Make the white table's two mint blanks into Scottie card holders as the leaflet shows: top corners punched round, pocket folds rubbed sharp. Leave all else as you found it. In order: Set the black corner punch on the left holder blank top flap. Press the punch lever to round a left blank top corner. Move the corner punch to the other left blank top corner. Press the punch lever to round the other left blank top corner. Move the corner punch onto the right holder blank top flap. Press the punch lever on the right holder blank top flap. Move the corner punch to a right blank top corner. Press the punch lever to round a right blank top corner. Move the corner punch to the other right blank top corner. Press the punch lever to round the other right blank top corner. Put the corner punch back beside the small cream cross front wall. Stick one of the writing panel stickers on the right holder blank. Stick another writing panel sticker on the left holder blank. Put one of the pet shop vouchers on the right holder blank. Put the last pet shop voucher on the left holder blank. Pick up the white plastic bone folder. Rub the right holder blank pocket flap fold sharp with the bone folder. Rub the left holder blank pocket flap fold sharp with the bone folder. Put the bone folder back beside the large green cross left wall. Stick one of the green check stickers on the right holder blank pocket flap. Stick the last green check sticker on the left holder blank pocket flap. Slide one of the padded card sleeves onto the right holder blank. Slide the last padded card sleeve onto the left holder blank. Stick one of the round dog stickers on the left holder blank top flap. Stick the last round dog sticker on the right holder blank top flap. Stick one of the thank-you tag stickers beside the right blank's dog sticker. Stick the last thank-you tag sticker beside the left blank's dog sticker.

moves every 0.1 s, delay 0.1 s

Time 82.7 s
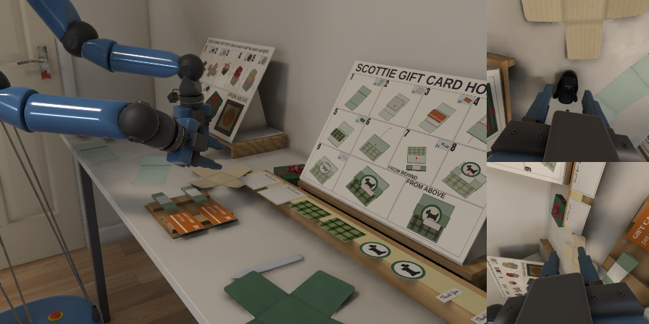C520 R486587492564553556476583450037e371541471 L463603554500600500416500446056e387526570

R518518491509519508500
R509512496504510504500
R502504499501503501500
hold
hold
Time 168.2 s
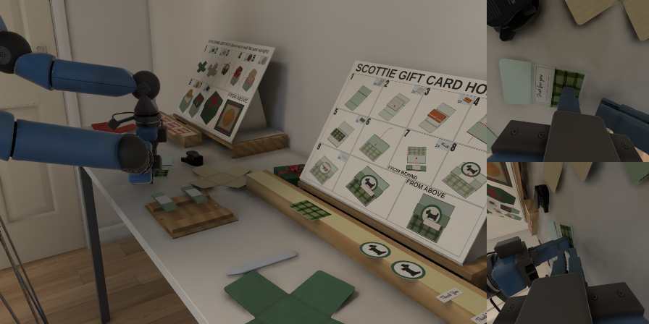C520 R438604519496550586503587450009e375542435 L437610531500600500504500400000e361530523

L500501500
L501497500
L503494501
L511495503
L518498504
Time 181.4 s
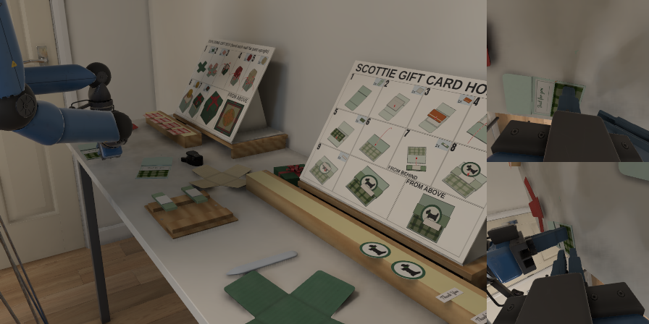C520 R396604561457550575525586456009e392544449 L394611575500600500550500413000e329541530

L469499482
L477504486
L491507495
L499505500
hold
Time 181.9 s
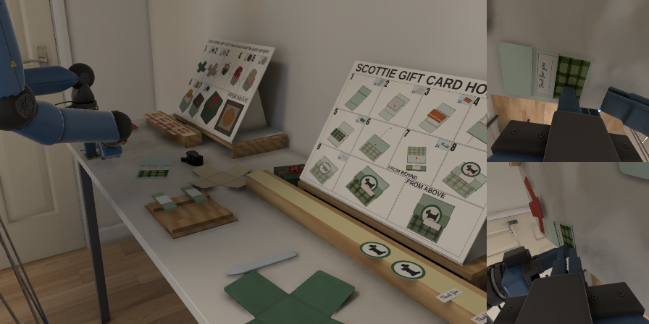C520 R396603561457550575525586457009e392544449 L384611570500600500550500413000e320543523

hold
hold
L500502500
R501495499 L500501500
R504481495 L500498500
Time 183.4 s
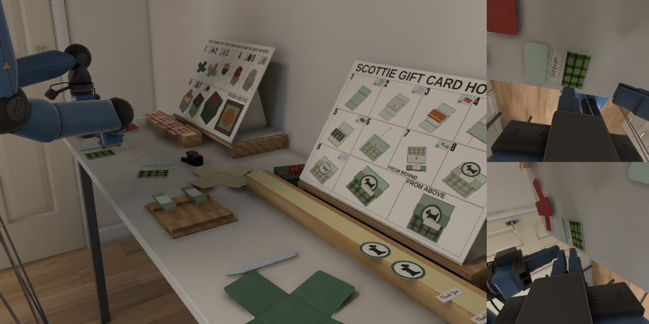C520 R398595559457550575525586456009e390544445 L383598572500600500550500413000e320543524

B496494496
B491486491
B485477485
B481469480
B478465477
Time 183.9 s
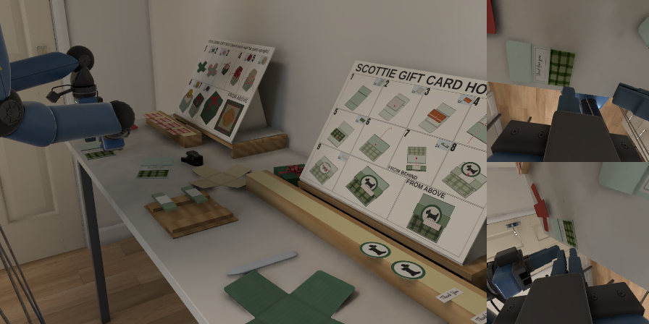C520 R402595549460551576524586455009e391544437 L388598563500600499547499412000e323543517

B477465476
B478467477
B481472480
B486479485
B492487491
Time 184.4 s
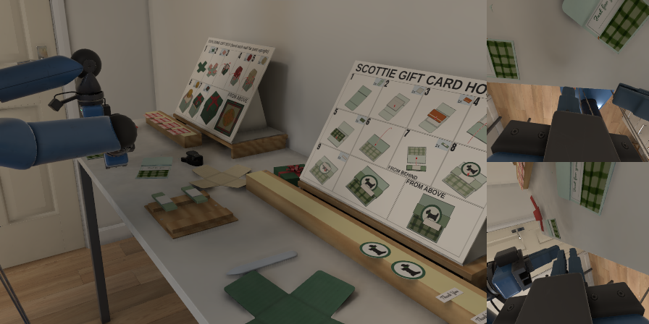C520 R413595522466550579520587454009e393544411 L400598537500600500540500408000e331543497

hold
hold
hold
L499500501
hold
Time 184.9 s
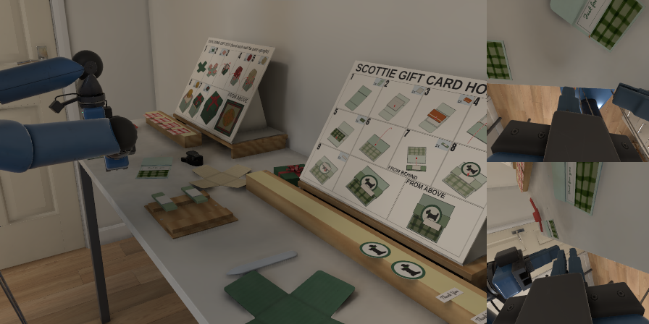C520 R415595518467550580519586453009e393544406 L402598533500600500538500408000e333543493

hold
hold
hold
hold
R493500488500501500500
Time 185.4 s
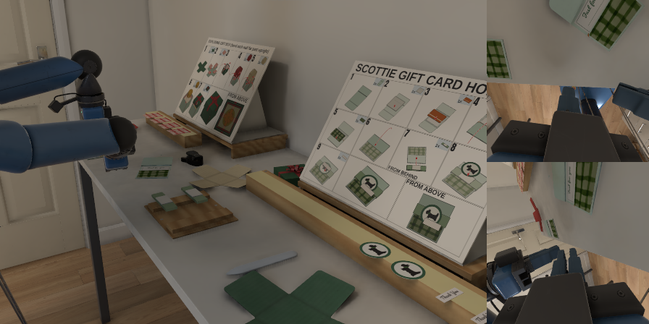C520 R415595518467550580519586454009e393544406 L402598533500600500538500408000e333543493

R485500472
R478500455500502500500
R473499444500503500500 L501499497500500499540
R470499439500503500500 L510499492501499497540
R471499442501503500500 L521499485503499495540
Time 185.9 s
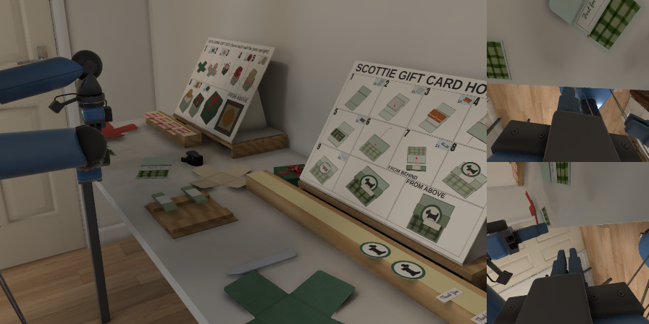C520 R404595497470551581518586452009e381542389 L402598532501600500539500408000e333543493

R476500454501502500500 L535499477505498492540
R483501467500502500500 L545499471505497489540
R492500483 L550498468506497488540
R497500495 L551498466506497488540
L552498465506498487540
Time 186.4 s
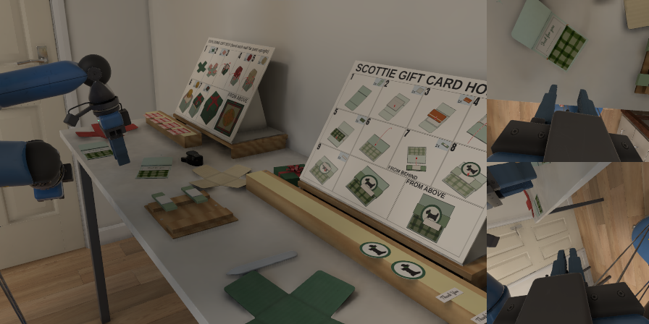C520 R394595478473551582516586452009e367534370 L424597518518598510543502410046e336543492

L551498466506498487540
L550498466505497487500
L551498466505497487500
L550498466506497487500
L548500467506498488500
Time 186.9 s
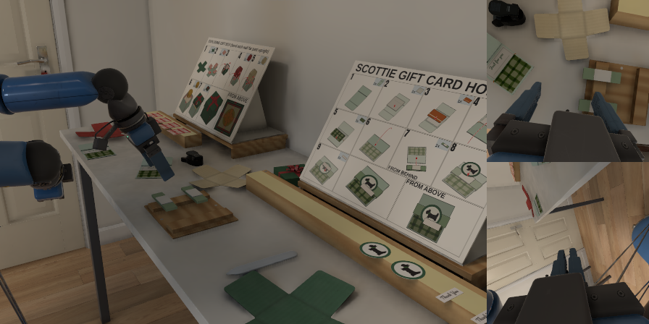C520 R394595478473551582516586452009e367534370 L452597499539589522548501412094e348541488

L538502474504499490500
L525504483503499493500
L512503492
hold
L500499500
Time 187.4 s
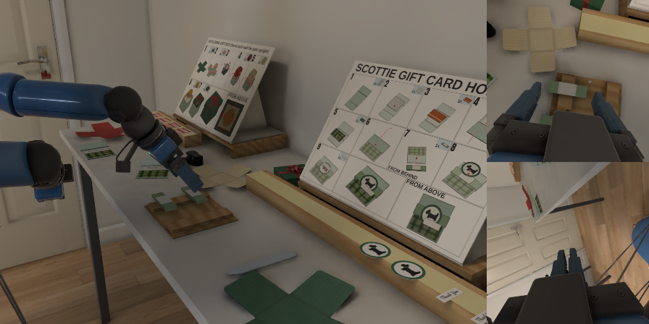C520 R394595478473551582516586452009e367534370 L467598488549582529550500414094e360537483

hold
L501501500
L503506502
L505512503
L505515503
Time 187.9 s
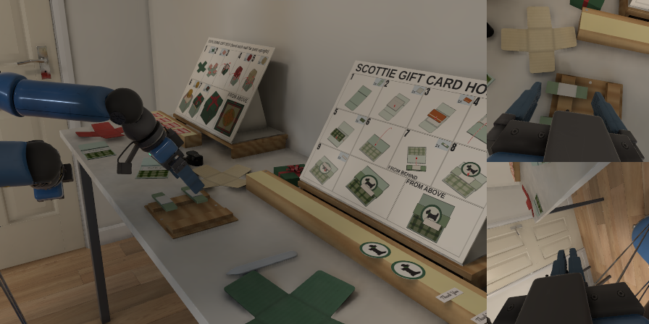C520 R394595478473551582516586452009e367534370 L467599489549582529550500413094e361536483

L503515502500499499500
L502510501
L500506500
hold
L500501500
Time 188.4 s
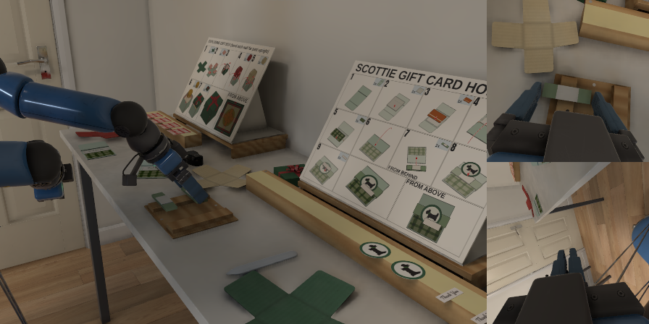C520 R394595478473551582516586452009e367534370 L469606490550582529551500414094e364535483

L500500500500500500492
hold
hold
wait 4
L500500500500500500496
hold
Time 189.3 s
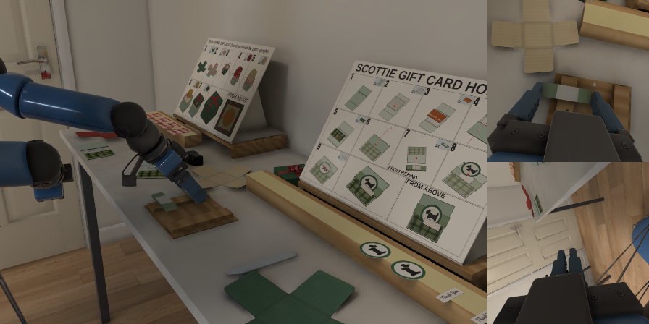C520 R394595478473551582516586452009e367534370 L469606490550582529551500414089e364535483

hold
L499493501500501501500
L497486504500502503500
L490477514501506509500
R501499501500499500540 L482472524502511515500
R505492505498496497540 L474478534501517520500
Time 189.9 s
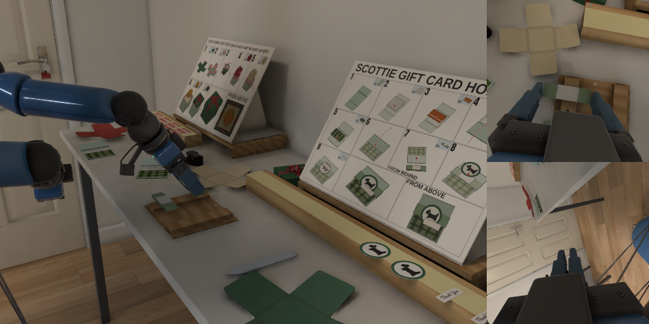C520 R394595478473550582516586452009e367534370 L467600492546584528547504412088e362536484

R510484512496492493540 L469488542499522523500
R518482522492486489540 L467495545495526521500
R525486530489481485540 L467500545491529517500
R530495534487477482540 L468502544489530512500
R533504537486475481540 L469501543488530507500
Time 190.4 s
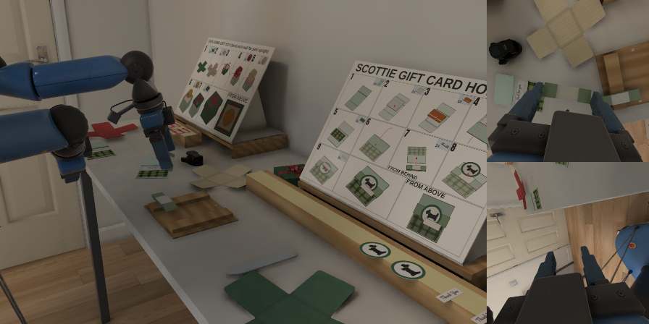C520 R400588485467561572535579449047e375540382 L452593512523597511507509401088e360537495

R534508538486474480500 L470499540487530501500
R534509538485474479500 L471498538486530496500
R534510539485473478500 L471499537487529491500
R535511540485473478500 L472500536489528487500
R535512540485473478500 L473502535491527484500
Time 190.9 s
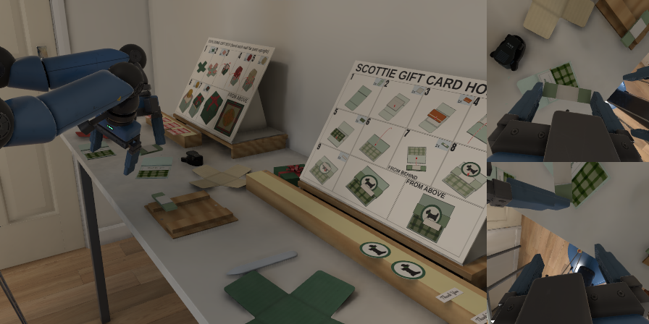C520 R421592508472591531586539465094e399542419 L434593536517595473446486417088e357535509

R533513538486474479500 L475504533492525482500
R526513530489479483500 L480506526494520483500
R519512521492486488500 L486505519497514486500
R511508511496493493500 L492503509499508492500
hold
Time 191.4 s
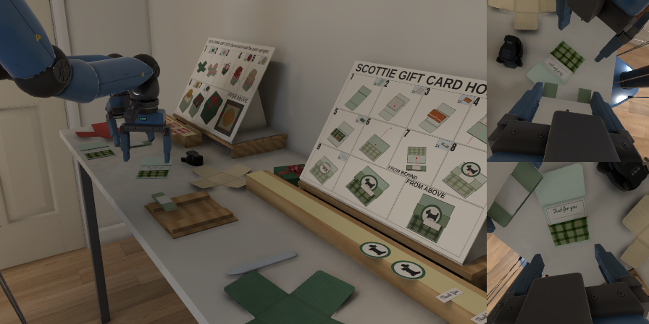C520 R437600526497600500600503501094e410527452 L422596552528582451415498447088e354533521

R500500498501500499500
hold
hold
R500510500
R500519500
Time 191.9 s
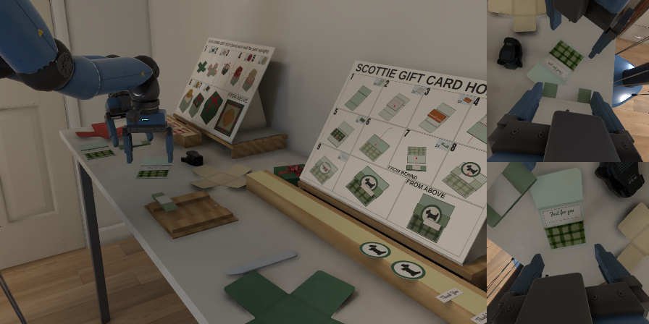C520 R438600526500600500600500503094e410527453 L422596552529582451414500449088e354532522

R500523500
R500523500
R500516499
R500508499
hold
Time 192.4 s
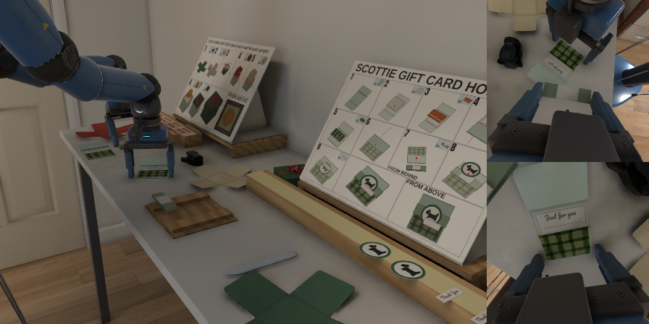C520 R438611526500600499600500503094e411524457 L422596553529582451414500449088e354532522

R500502500500500500489
hold
L500500501
hold
hold
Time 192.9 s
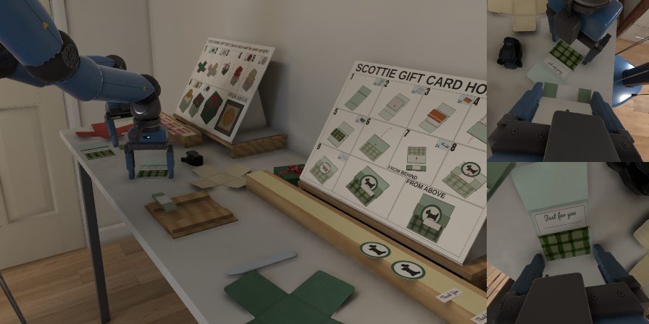C520 R438611526500600500600500503086e411523457 L422596552529582451414500449088e354532522

R500502499500500500500
R500502499500500500496
hold
hold
R500498499
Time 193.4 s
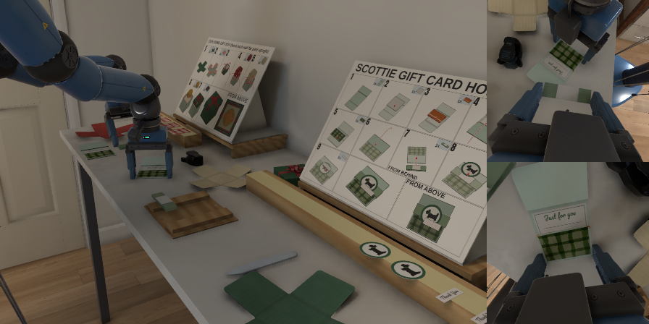C520 R438612527500600500600500503086e411523457 L421596553529582451414500449088e354532522

R500494498500499501500
R499488494500494500500
R497485487500488500500 L500501499
R494486476500478500500 L501507497
R492490469500471500500 L502515495
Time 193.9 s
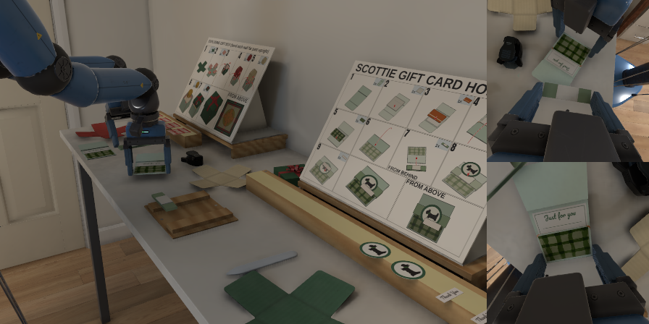C520 R437606523500600500599500517086e409528451 L422597553529582450414500449088e354532522

R493496471500474500500 L504522493
R495499479499481500500 L505525491500500500500
R497500489499489500500 L507518489
L507509489
L506501489
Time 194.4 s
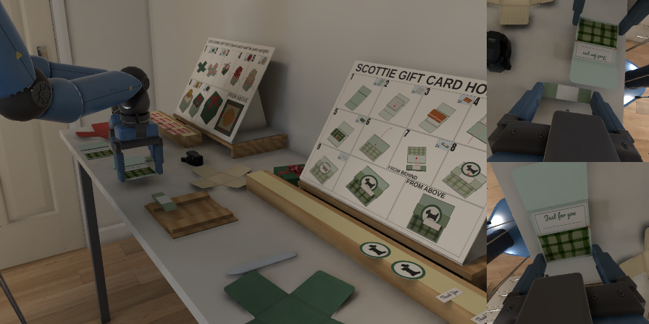C520 R434605511500600500587500550086e405536438 L424607548529582450414500450088e356531523

L506496489
R500502500 L505494489
R500505500 L505495489
R500508500 L507496488
R500510500 L509497486
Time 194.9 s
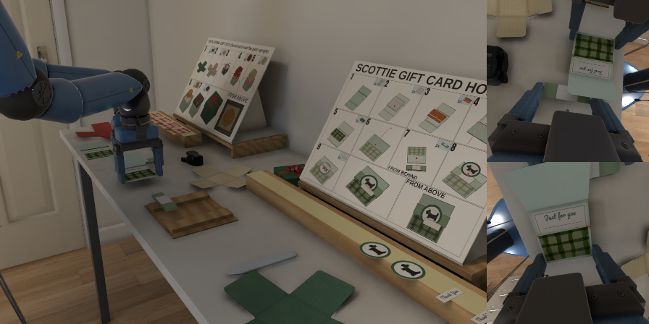C520 R434606511500600500586500550086e405536438 L428606542529582450414500449088e356533519

R500509500 L510499484
R500506500 L510502483
R500504500 L509504483
R500503500 L507505487
L500501497500501500500
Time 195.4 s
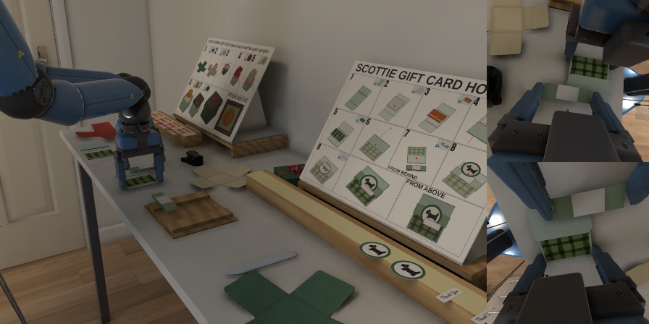C520 R434610511500600500586500550086e405535439 L433606533529582450414500450088e357534515

R500501500 L493497507500503500500
L485499513500507500500
L482503514500509500500
L487506508500507500500
L494507503
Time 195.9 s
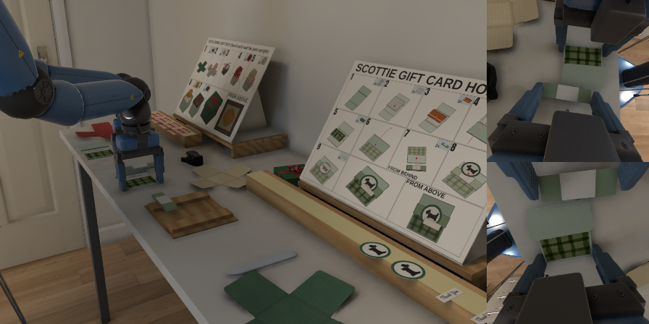C520 R434611511500600500586500550086e405535439 L427607537524582447409500459088e357533517

L498505500500501500500
hold
hold
hold
L500500498501500501500
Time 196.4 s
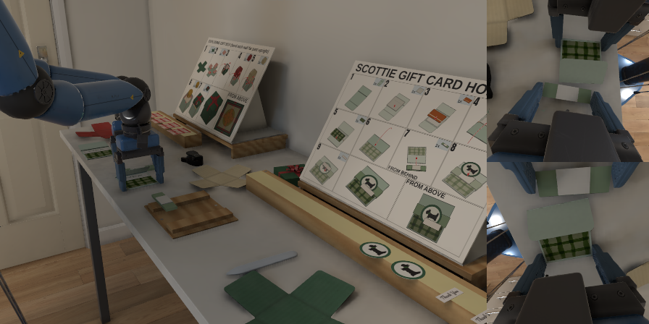C520 R434611511500600500586500550086e405535439 L426609538523582447408500460088e358532519

R499499500 L501501497502500501500
L502501496502500501500
L502500495502500501500
R500500499 L500500495502500501500
L499500495
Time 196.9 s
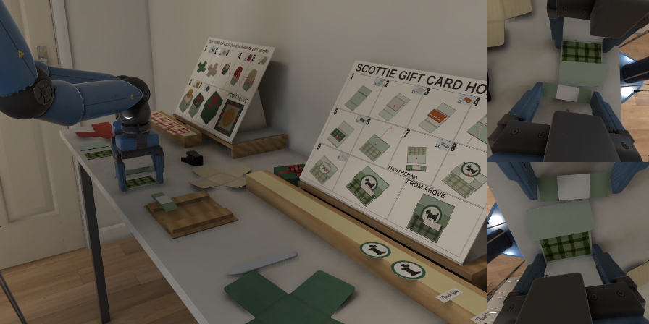C520 R434611511500600499586500550086e405535439 L427609536521584450408500460088e357533517

R500501501 L498500495
R500501502 L497500496
L496500496
R500500501 L496500497
R500501500 L496500497
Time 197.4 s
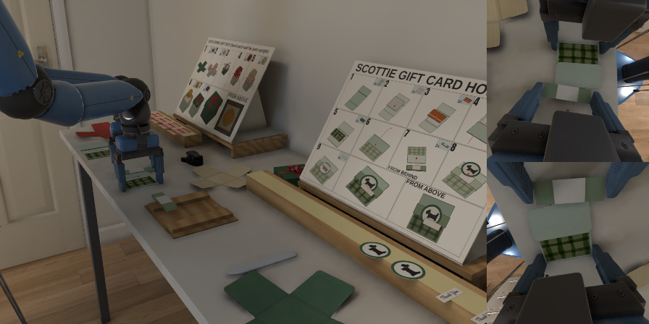C520 R434611511500600500586500551086e405536439 L426609534521584450408500460088e356534515

L496500498
R500501500 L496500498
L496500498
L497500498
L497500498
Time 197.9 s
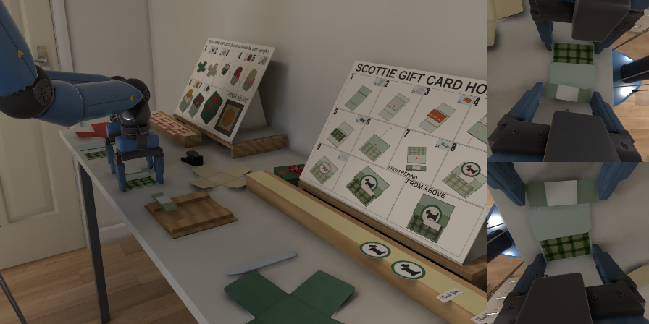C520 R434611511500600500586500551086e405535439 L424609533521584450408500460088e354535513

L498500498
L499500498
hold
hold
hold
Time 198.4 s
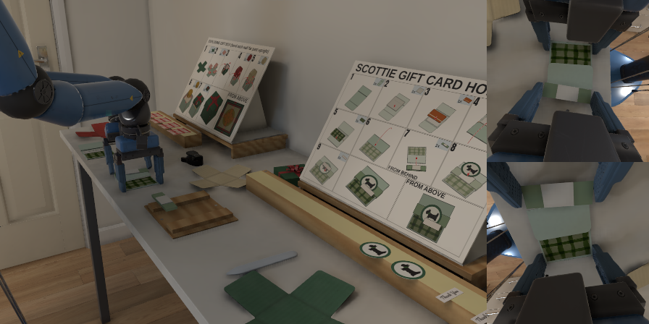C520 R434611511500600500586500550086e405535439 L423609533521584450408500460088e353536512

L499500499499500500500
L499500498499500499500
L498500497498500499500
R500500500 L498500497498499499500
L499499497499497500500
R500500500 L499499497499495500500
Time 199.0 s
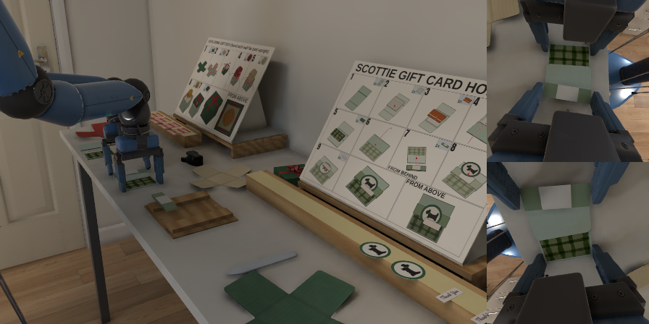C520 R434611511500600500586500551086e405535439 L422609532523583449409500459088e351537512

L500500496499495500500
L500500496499495500500
L501499496500496500500
L502500496500497500500
L504500494
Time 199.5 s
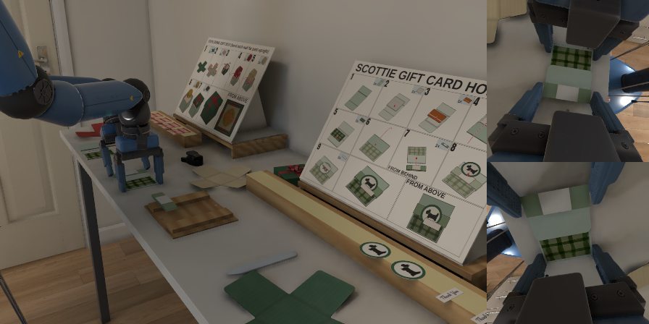C520 R434611511500600500586500551086e405536439 L423609530528582450413500451088e348538509

L505500493
L506499491
L507499489
L507499488
L507499489
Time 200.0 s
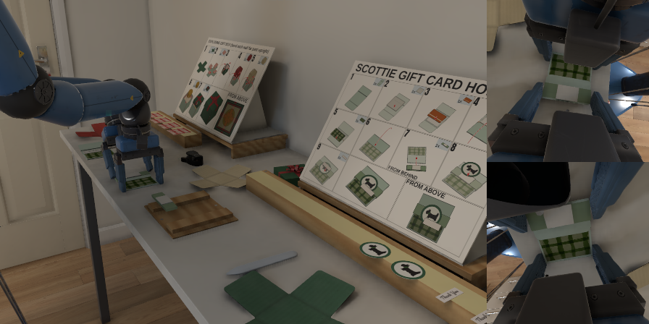C520 R434611511500600500586500550086e405535439 L425609526528582451414499450088e348539507

L506500491
L505500492
L503499494
L502499496500500500510
hold
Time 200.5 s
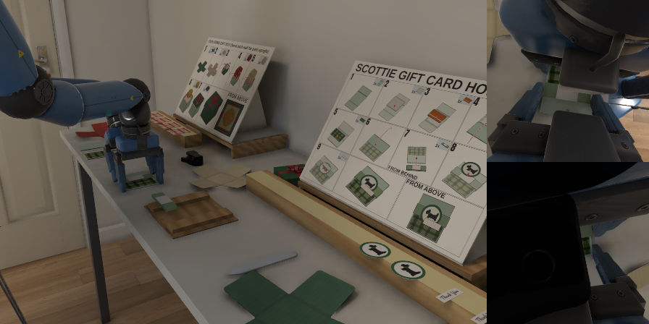C520 R434611511500600500586500550086e405535439 L428609521528582451414500450088e349539505

hold
hold
L500500500
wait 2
L499496501
L498492503
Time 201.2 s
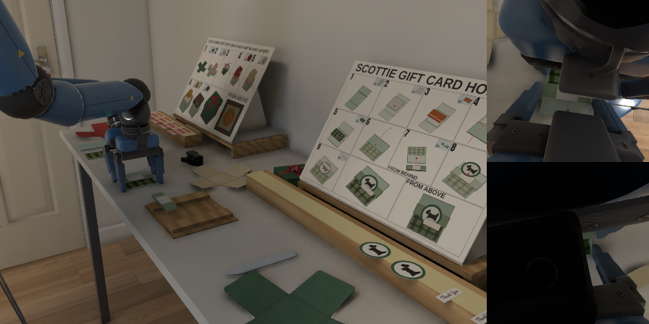C520 R434611511500600500586500550086e405535439 L429609520528582451414500450094e349539505

L495485507
R500500500500500500510 L493479512
L492480513
L493485511
L496492506
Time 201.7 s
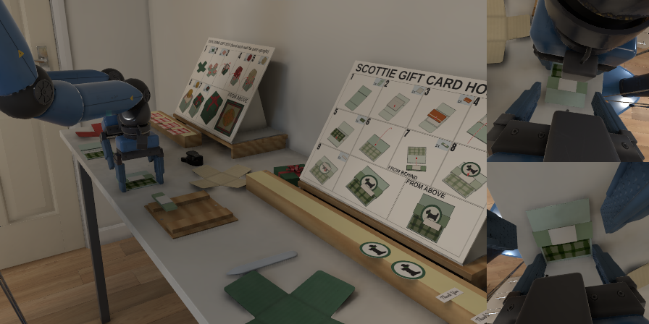C520 R434611511500600500586500550086e405535439 L426602524529582451414500450094e347539506

hold
hold
hold
hold
R500493499 L500499500
R503484497500501500500
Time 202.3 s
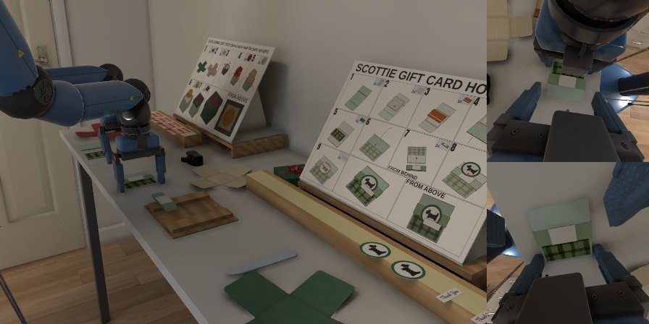C520 R434612511500600500586500550094e405535439 L425599526528582451414500450094e347539506

R512475488500504500500
R522469478500508500500 L501499498500499500500
R533476467500512500500 L507495492500494500500
R542487459500515500500 L515492483500488500500
R546495455500516500500 L526493471500479500500
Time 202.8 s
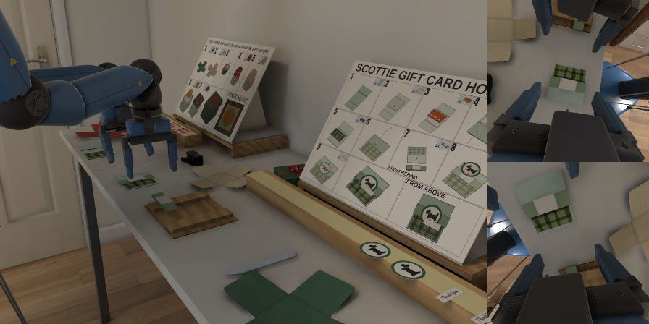C520 R443599502500600500592500540094e406538431 L426598525530582452416499446094e346540505

R547499455500516500500 L534496462500471500500
R547500454499517500500 L535498460500466500500
R548500454499517500500 L532500461500465500500
R546500456499516500500 L527500464500466499500
R544500459499515499500 L522499468500467499500
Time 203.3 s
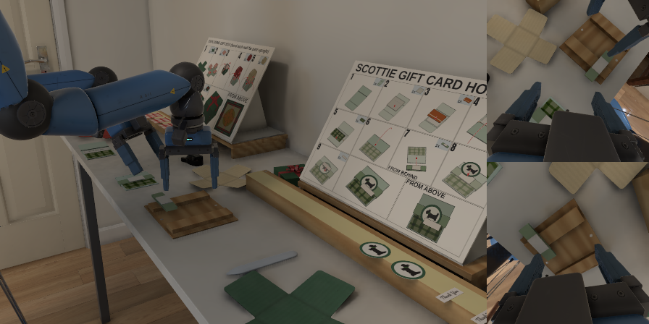C520 R471598475499600501600501507094e411540422 L444596504551583478461499408094e339543494

R543500460499515499500 L517499470500468499500
R542501460500515500500 L512500471500468499500
R537500464500513500500 L507501471500469500500
R529500472499510499500 L504501470500469500500
R520500482499507499500 L501501472500470499500
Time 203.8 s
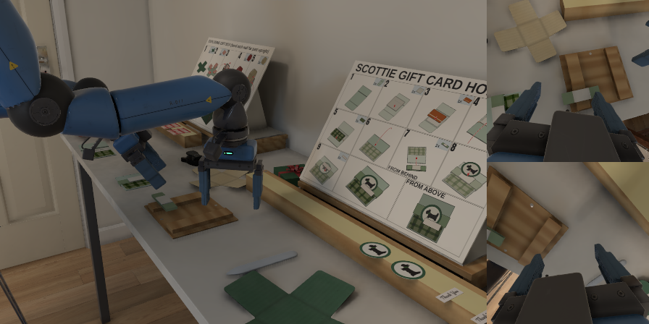C520 R493598454499600501598501481094e421537419 L451596488555583512521500402094e339543488

R509500491 L498504478500476499500
L497504485499484500500
R499499500 L498502493499492500500
L499501499
hold
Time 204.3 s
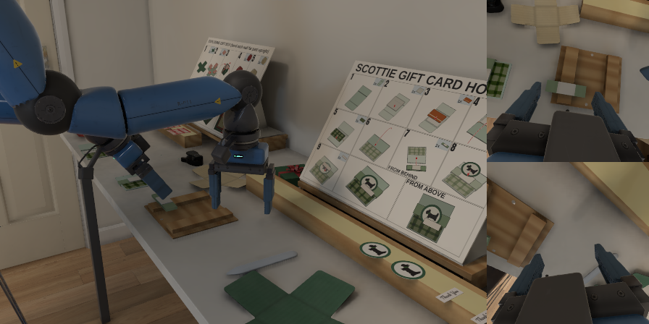C520 R497598451500600500597500477094e424536418 L451598479549582529551500414094e345541483

hold
L502506501
L505513503
L505515503
L504514502
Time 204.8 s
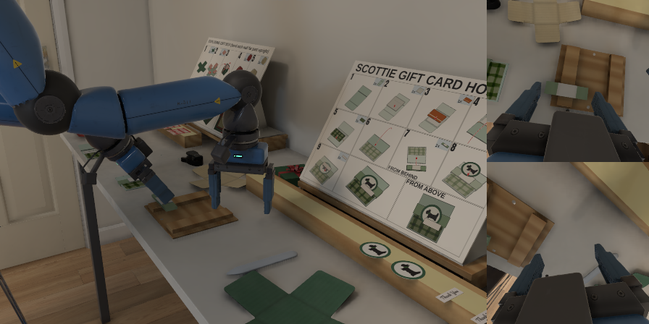C520 R497598451500600500597500477094e424536418 L452602480549582529551500414094e346541483

L501511502
L500507501
hold
hold
L500499499500500500491
